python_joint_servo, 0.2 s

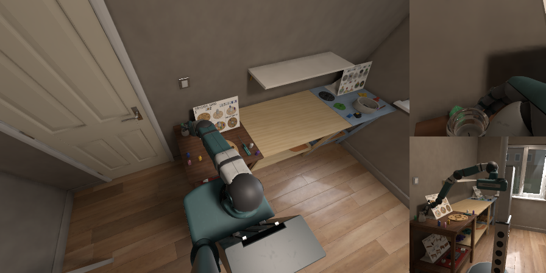R joints -3 98 52 -22 54, 781 74 854, 39 51 -76, 79 -61 0, 60, tips 15 10 125, 21 84 125, 4 84 125. Torso joints 891. Base. Head -19 56. Camera 8 150 1830, 53 -18 -83, -32 -95 0
arm.servo_j([-0.053, 1.709, 0.901, -0.386, 0.947])
arm.gripper.move(0.060)
arm.move_thumb(0.015, 0.010, 0.125)
arm.move_index(0.021, 0.084, 0.125)
arm.move_middle(0.004, 0.084, 0.125)
torso.move(0.891)
base.move(0.000, 0.000, 0.000)
head.move(-0.328, 0.977)

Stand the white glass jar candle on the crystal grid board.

arm.servo_j([-0.057, 1.731, 0.865, -0.372, 0.950])
arm.gripper.move(0.052)
arm.move_thumb(0.015, 0.014, 0.125)
arm.move_index(0.021, 0.079, 0.125)
arm.move_middle(0.004, 0.080, 0.125)
